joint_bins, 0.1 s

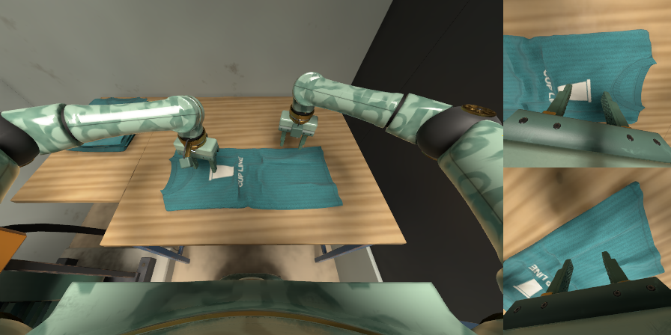R joints 86 25 -89 75 111 -99 -85, 565 -143 116, 1 1 -100, -25 -97 -2, 55. L joints 88 37 -96 103 110 -97 84, 466 155 113, 0 0 -100, 23 97 0, 55. Torso joints 319. Base. Head 0 55. Camera 145 0 564, 57 0 -82, 0 -100 0

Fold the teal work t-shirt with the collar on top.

128 132 127 128 129 129 137 127 126 132 131 125 128 128 108 127 128 128 128 128 128 128
